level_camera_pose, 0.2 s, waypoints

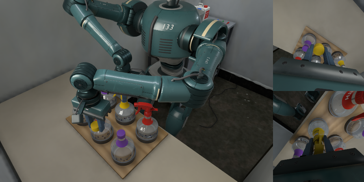R -68 586 639, -3 100 -1, 20 0 -98, 32. L -143 498 396, 0 100 0, -91 0 41, 32. Base. Camera 748, -1 65 76, 100 1 0
R483647410497600499520500402032 L464624349500600500409500541032 B500500500

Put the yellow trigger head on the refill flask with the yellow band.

R484648410498600500471499404000 L464624349500600500409500541000
